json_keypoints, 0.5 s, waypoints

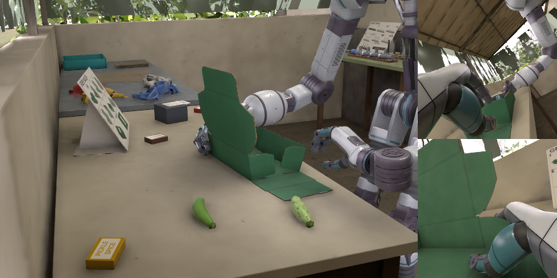R 619 -255 795, 32 78 -54, 92 -12 38, 50, tips 41 27 152, 30 100 155, 6 94 155. L 514 157 867, -2 -80 -60, 2 60 -80, 28, tips 22 -34 153, 30 -82 154, 5 -83 154. Base. Camera 1410 1058 1285, -48 -83 -28, -86 51 -3
{"right": {"points": [580.0, -347.6, 860.1, 586.8, -250.4, 781.9, 650.9, -258.7, 808.2], "thumb": [40.7, 26.8, 152.0], "index": [29.9, 99.6, 154.6], "middle": [6.2, 94.2, 154.8]}, "left": {"points": [516.0, 253.6, 938.4, 514.3, 171.6, 847.6, 513.4, 143.0, 886.2], "thumb": [21.7, -33.9, 153.4], "index": [29.8, -81.9, 154.5], "middle": [5.4, -82.5, 154.4]}, "base": [0.0, 0.0, 0.000]}

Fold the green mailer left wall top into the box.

{"right": {"points": [580.3, -344.6, 849.7, 586.6, -248.6, 769.0, 654.2, -257.0, 798.2], "thumb": [21.7, 22.1, 153.7], "index": [29.8, 99.5, 154.6], "middle": [6.2, 94.1, 154.8]}, "left": {"points": [585.6, 320.2, 900.8, 578.4, 233.6, 815.7, 576.8, 211.1, 847.8], "thumb": [22.1, -39.7, 152.2], "index": [29.8, -76.7, 154.3], "middle": [5.4, -79.2, 154.5]}, "base": [0.1, 0.0, 0.000]}
